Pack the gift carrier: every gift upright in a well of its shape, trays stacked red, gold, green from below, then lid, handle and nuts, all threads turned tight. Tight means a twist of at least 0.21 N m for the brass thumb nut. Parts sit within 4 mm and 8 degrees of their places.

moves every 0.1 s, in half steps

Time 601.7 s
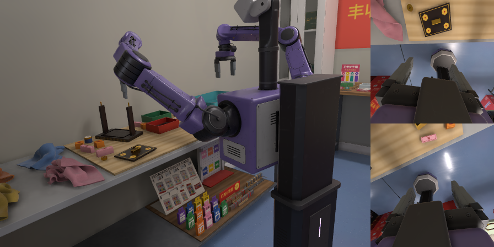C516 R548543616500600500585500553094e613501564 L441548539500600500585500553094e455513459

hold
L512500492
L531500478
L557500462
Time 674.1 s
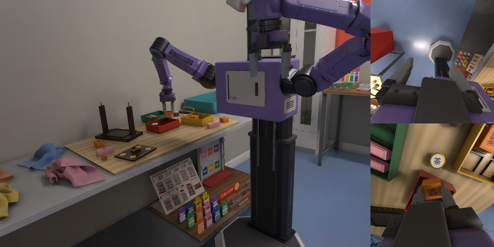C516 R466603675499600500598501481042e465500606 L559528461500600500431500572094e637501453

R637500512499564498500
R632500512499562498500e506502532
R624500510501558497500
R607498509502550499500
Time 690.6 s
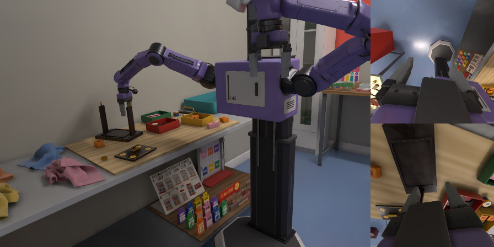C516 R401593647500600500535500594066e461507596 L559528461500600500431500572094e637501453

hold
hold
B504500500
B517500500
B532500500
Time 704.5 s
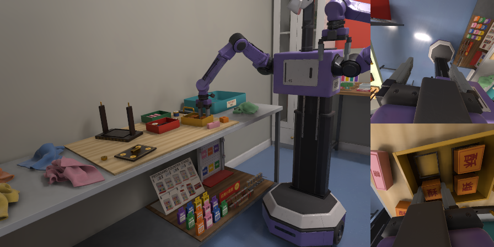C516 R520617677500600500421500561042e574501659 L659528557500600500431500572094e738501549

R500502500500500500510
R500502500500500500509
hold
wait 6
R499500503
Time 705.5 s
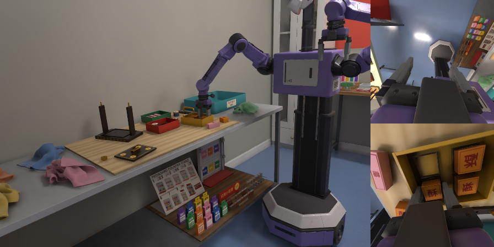C516 R520618677500600500421500561051e574501659 L659528557500600500431500572094e738501549

hold
hold
hold
hold
R500476500e512490493
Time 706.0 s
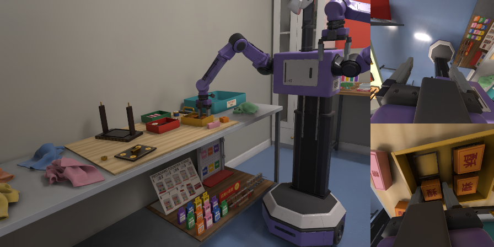C516 R520618677500600500421500561051e574501659 L659528557500600500431500572094e738501549

R504452500500502500500e525476491
R526436496500510500500e545460486
R557438493500520500500e561450481
R590454489499532498500
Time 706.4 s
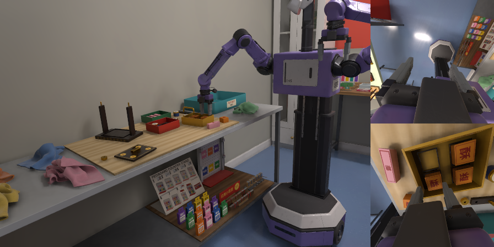C516 R525608677499600500425499566051e580496657 L659528557500600500431500572094e737501549

R609470487499538498500
R618486486501540497500
R614496486501538497515
R599500489501534497500
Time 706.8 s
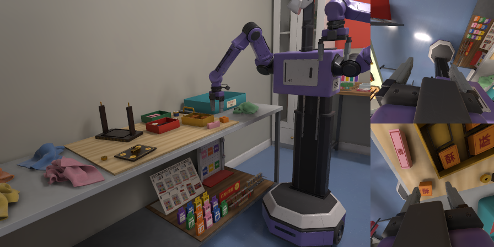C516 R543606674500600500442500581066e593488654 L659528557500600500431500572094e737501549

R579500491499526498500
R551500495500516500500
hold
hold
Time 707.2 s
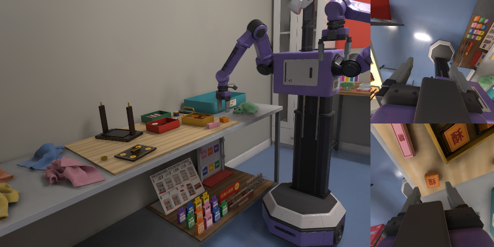C516 R552606674500600500449500586066e600485653 L659528557500600500431500572094e737501549

hold
hold
R501518502499500498500
R501536502
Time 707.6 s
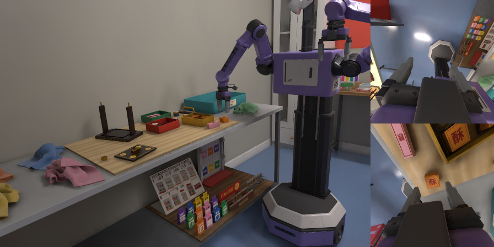C516 R552607674500600500449500586066e599485653 L659528557500600500431500572094e738501549

R503556501
R500562500500502500500
R500560500
R500548500
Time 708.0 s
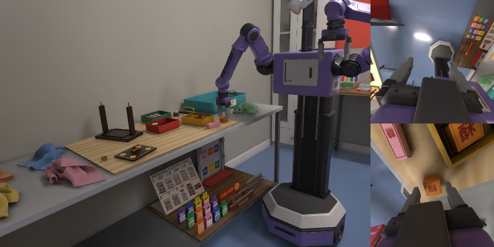C516 R552617674501600500450501587066e591489654 L659528557500600500431500572094e738501549

R500530500
hold
R501504502
hold
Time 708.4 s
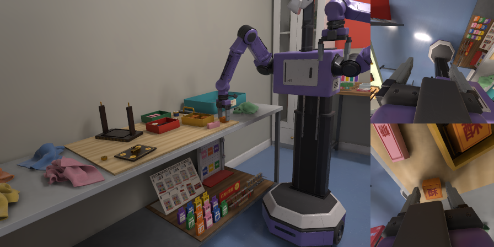C516 R552620674500600500450500587066e587491656 L659528557500600500431500572094e738501549

hold
hold
R500500500500500500460
R500500500500500500460
R500500500500500500460
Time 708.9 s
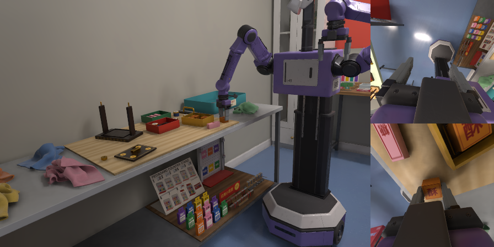C516 R552620674500600500450500587042e587491656 L659528557500600500431500572094e738501549

R500500500500500500490
R500500500500500500490
R500500500500500500490
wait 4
R500474500
R497448499500498500500e547480485
R486420497500494500500
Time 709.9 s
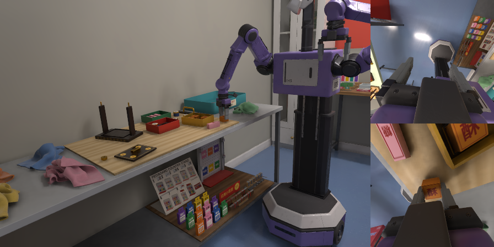C516 R552616674500600500450500587042e590489655 L659528557500600500431500572094e737501549

R471412495500490500500
R437428489502482499500
R402454483502474499500
R379480478502468499500e448532499
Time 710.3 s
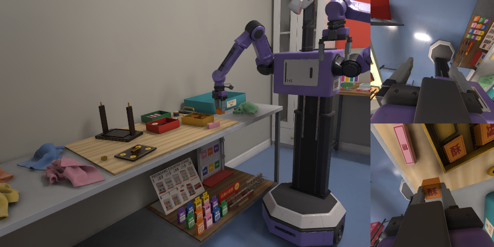C516 R544604672500600500443500582042e596487653 L659528557500600500431500572094e738501549

R369494478500466500500e432542504
R370498477498466501500e430546508
R379498478498468501500
R399498480499472503500
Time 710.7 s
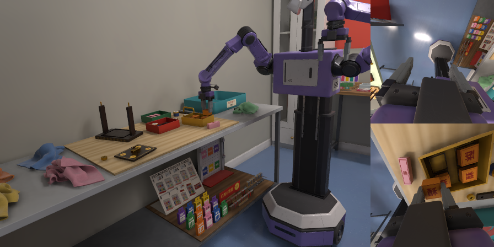C516 R522603668502600500428501569042e584494654 L659528557500600500431500572094e738501549

R419500487499478503500
R448500492499486503500
hold
hold
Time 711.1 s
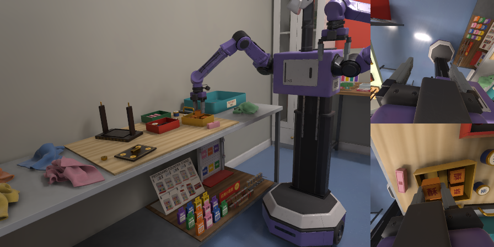C516 R512603666501600500421501562042e578498656 L659528557500600500431500572094e738501549

hold
R502500499
hold
hold
R503514498
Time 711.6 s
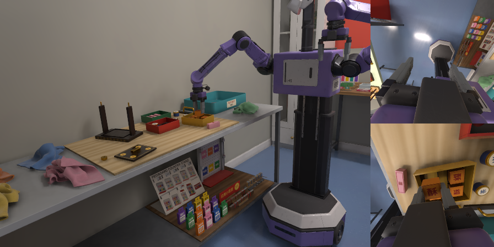C516 R512603666500600500421500562042e578498656 L659528557500600500431500572094e738501549

R507530496
R508546498
R503554498
R500554500e481532493
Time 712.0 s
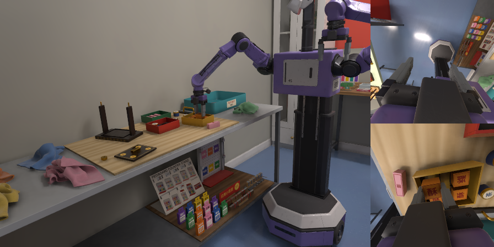C516 R513609666501600500421500562042e576501656 L659528557500600500431500572094e738501549

R500548500
R502540499
R502528499
R500518500
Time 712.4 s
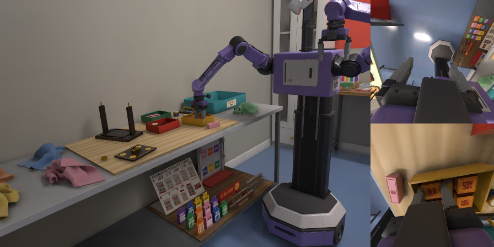C516 R513617666500600500421500562042e574505655 L659528557500600500431500572094e738501549

hold
hold
hold
hold
R500502500500498500510
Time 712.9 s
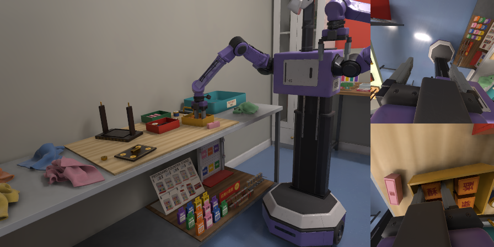C516 R513617666500600500421500562042e574506655 L659528557500600500431500572094e738501549

R501502502500498500509
hold
hold
hold
hold
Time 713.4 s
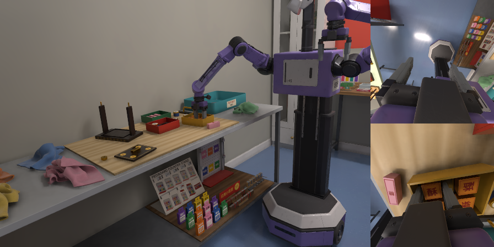C516 R513618666500600500421500561051e573506655 L659528557500600500431500572094e737501549

R500472500
R501448497500506500500
R505438492500526500500
R515450486500552500500
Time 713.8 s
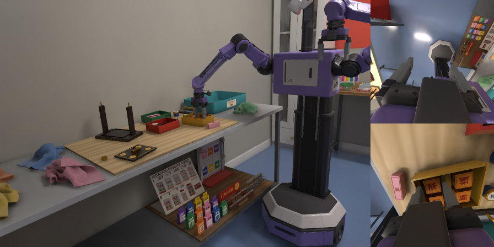C516 R513610665500600500425500567051e576502655 L659528557500600500431500572094e737501549

R521468480500572500500e533490470
R525480475500580500500e535496465
R526488474499584498500e534500463
R530492472499584498540
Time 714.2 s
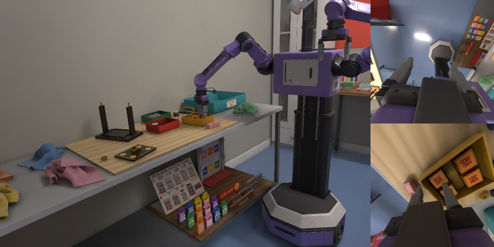C516 R517607661500600500462500593051e582500650 L659528557500600500431500572094e737501549

R530494472500584500540
R530496472502584499538
R529496470500584500500
R529498470500584500500
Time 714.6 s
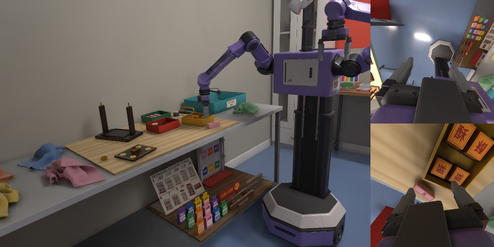C516 R522606657500600500509500600094e587501645 L659528557500600500431500572094e737501549

R530498472500584500500e523486495
R530498472500584500500e519480505
R530498472500584500500e514472515
R529498470500584500500e511474514
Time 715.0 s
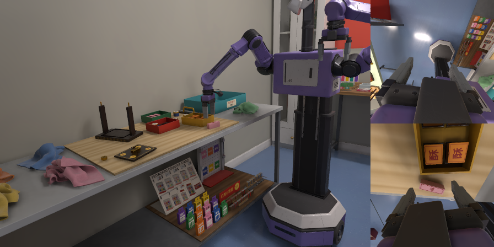C516 R527606652500600500555500584094e591498645 L659528557500600500431500572094e737501549

R530498472500584500500e513476513
R528500473500580500500e513482506
R521498480500556500500e513490502
R512500488499530498500e506496499
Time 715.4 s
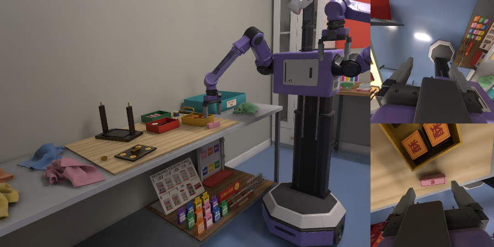C516 R531606648500600501583500555094e593495646 L659528557500600500431500572094e737501549

hold
hold
R498500501500500500500
hold
R501508502
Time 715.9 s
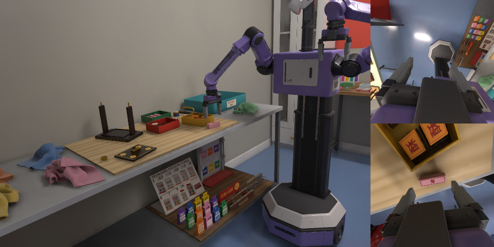C516 R531606648500600500585500553094e594495646 L659528557500600500431500572094e737501549

R501526502
R501546502
R499560503
R499562503
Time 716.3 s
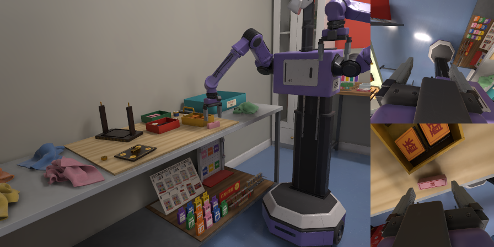C516 R531612648500600500585500553094e591497645 L659528557500600500431500572094e738501549

R501556502
R500540500
hold
hold
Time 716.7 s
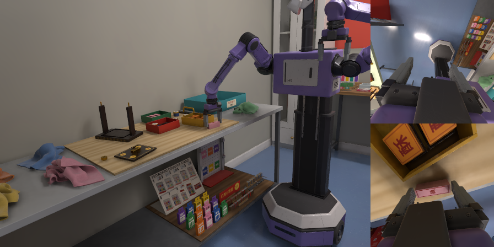C516 R531619648500600500585499553094e587501645 L659528557500600500431500572094e738501549

hold
hold
R500500500500500500460
R500500500500500500460
R500500500500500500460
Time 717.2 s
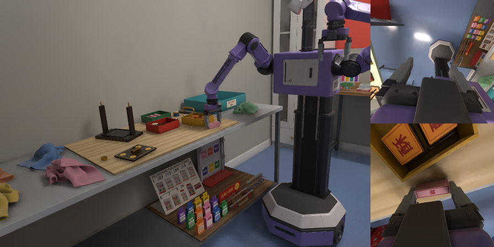C516 R531619648500600500585500553084e587502645 L659528557500600500431500572094e737501549

R500500500500500500490
R500500500500500500490
R500500500500500500490
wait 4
R500472500
R499444503500502500500
R496414517500506500500
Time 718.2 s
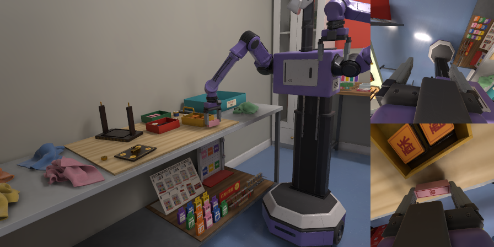C516 R531614648500600500585500553084e588499645 L659528557500600500431500572094e737501549

R495406538500514500500e537452517
R491426576500524500500
R485458608500532500500
R479486633500538500500
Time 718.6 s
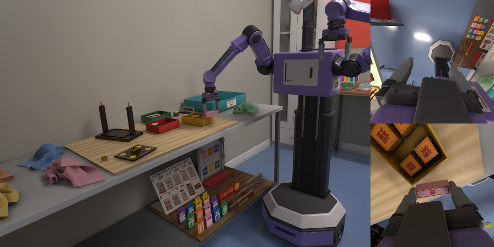C516 R529603660500600500591500541084e592492650 L659528557500600500431500572094e737501549

R478498643500540500500
R479500642500540500500
R481498634502536499500e454504547
R486498614502532499500
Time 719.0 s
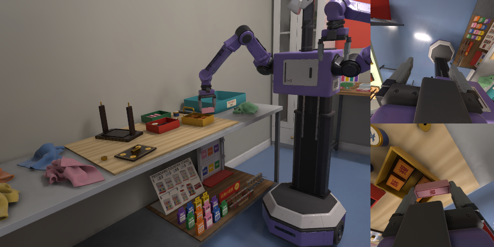C516 R526603683500600499598500520084e584491659 L659528557500600500431500572094e738501549

R487498590503524501500
R491500557501516502500
hold
hold
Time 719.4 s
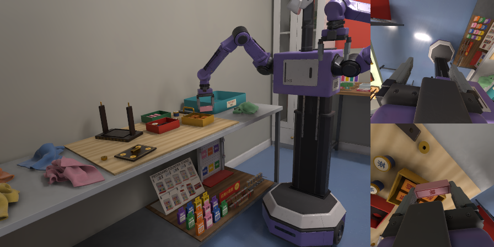C516 R524603693500600500599500511084e579492663 L659528557500600500431500572094e738501549

hold
hold
B502500500
B510500500
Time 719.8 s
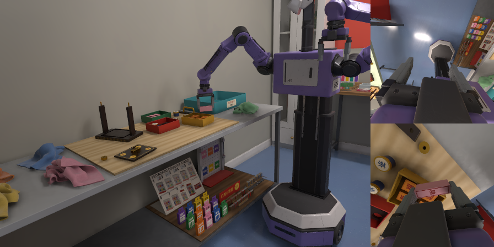C516 R524603693500600500599500511084e579492663 L659527557500600500431500572094e737501549

B521500500
B532500500
B542500500
B552500500
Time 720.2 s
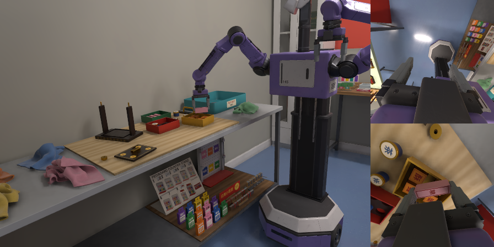C516 R514603683500600500599500511084e571492655 L649527547500600500431500572094e729501541

R499500498502500499500 B560500500
B565500500
B569500500
B571500500
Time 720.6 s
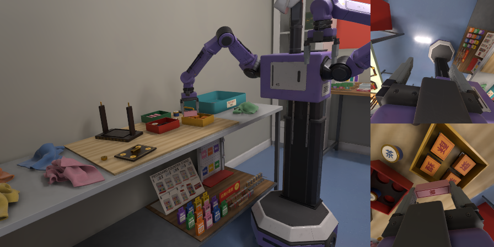C516 R494603664500600500599500511084e552492637 L629528528500600500431500572094e710501523

B572500500
B570500500
B566500500
B560500500
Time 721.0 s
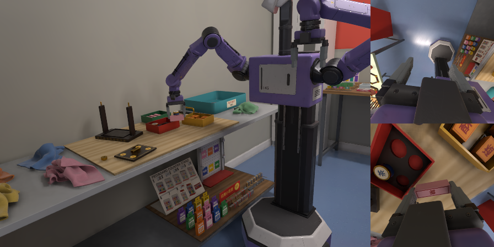C516 R474603644500600501599500511084e532492617 L608528508500600500431500572094e690501503

B553500500
B544500500
B534500500
B523500500
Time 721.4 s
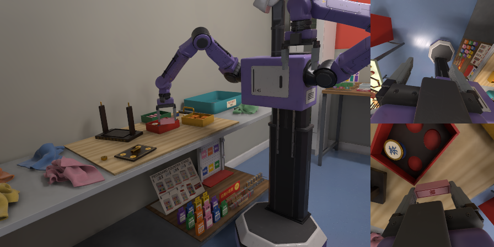C516 R462603632500600501599500511084e518492604 L596528496500600500431500572094e676501490

B512500500
hold
hold
hold
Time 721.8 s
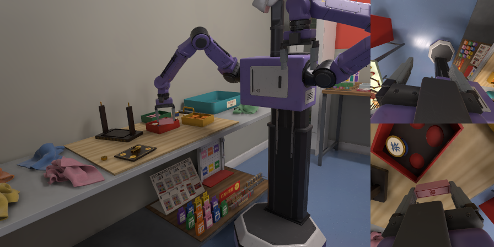C516 R461603632500600500599500511084e516492602 L595527496500600500431500572094e674501488

hold
hold
hold
hold
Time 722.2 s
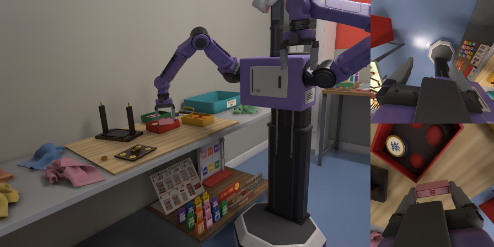C516 R461603632500600500599500511084e516492602 L595528496500600500431500572094e674501488

hold
hold
R496492524500508500500
R492486552500516500500
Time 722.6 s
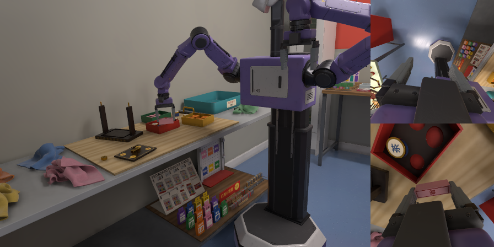C516 R460602633500600500600500509084e516492602 L595528495500600500431500572094e674501488

R486484588500526500500
R486490614500532500500
R482494631500536500500
R482498638500538500500
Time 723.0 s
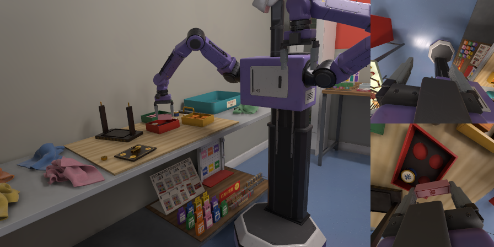C516 R458601651500600500600500491084e511493611 L595528496500600500431500572094e674501488

R480500639501540502500e455528572
R481500641501540502500e456534574
R481500641501540502500
R480500644501540502500
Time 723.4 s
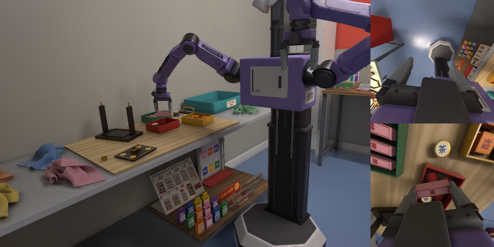C516 R454601674500600500595500469084e503497623 L595528496500600500431500572094e674501488

R479500642501540502500
R479500642501540502500
R479500642501540502500
R481500641503540501500
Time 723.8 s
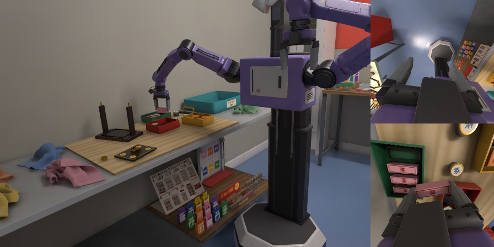C516 R451601698500600499585500448084e498505639 L595528496500600500431500572094e674501488

R481502636503540501500
R481504629501538502500
R483510609501532502500
R487514586501524502500
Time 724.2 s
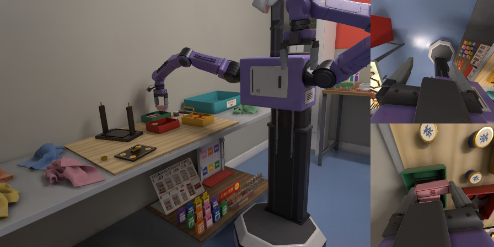C516 R448602718500600500573500431084e498516656 L595528496500600500431500572094e674501488

R492512552501516502500
hold
hold
hold
